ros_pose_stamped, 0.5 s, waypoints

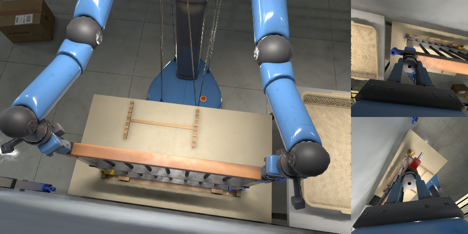R 733 -325 1246, 0 0 -100, -71 -71 0, 34. L 734 324 1248, 0 -1 -100, 0 -100 1, 34. Base. Camera 863 65 2010, -33 -6 -94, -13 99 -2
right_pose: {position: {x: 0.7329, y: -0.3245, z: 1.2462}, orientation: {x: -0.924, y: 0.383, z: -0.001, w: 0.001}}
right_gripper: {position: 0.0342}
left_pose: {position: {x: 0.7339, y: 0.3243, z: 1.2476}, orientation: {x: 1.000, y: 0.001, z: 0.002, w: 0.003}}
left_gripper: {position: 0.0343}
base: {forward: 0.0000, left: 0.0000, turn_left: 0.000}

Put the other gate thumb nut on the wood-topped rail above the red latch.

right_pose: {position: {x: 0.7330, y: -0.3239, z: 1.2381}, orientation: {x: -0.924, y: 0.383, z: -0.001, w: 0.001}}
right_gripper: {position: 0.0004}
left_pose: {position: {x: 0.7347, y: 0.3245, z: 1.2386}, orientation: {x: 1.000, y: -0.002, z: 0.002, w: 0.002}}
left_gripper: {position: 0.0000}
base: {forward: 0.0000, left: -0.0001, turn_left: 0.000}
